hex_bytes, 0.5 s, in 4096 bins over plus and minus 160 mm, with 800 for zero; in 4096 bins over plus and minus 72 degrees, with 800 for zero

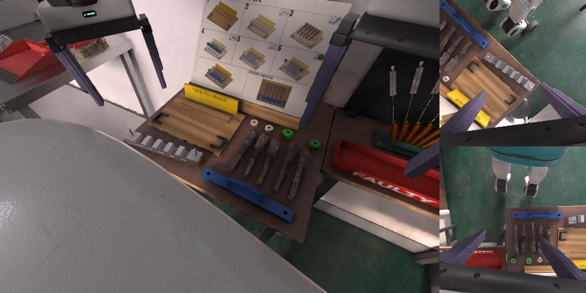R 186 191 164, 0 100 0, -79 0 62, 128. L -197 244 354, 5 100 3, -92 6 -39, 128. Base. Head 38 52. Camera 455, 0 78 62, 100 0 0

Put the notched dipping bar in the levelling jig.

80080080080080080000081D880A1C8048585E2000800800800800800
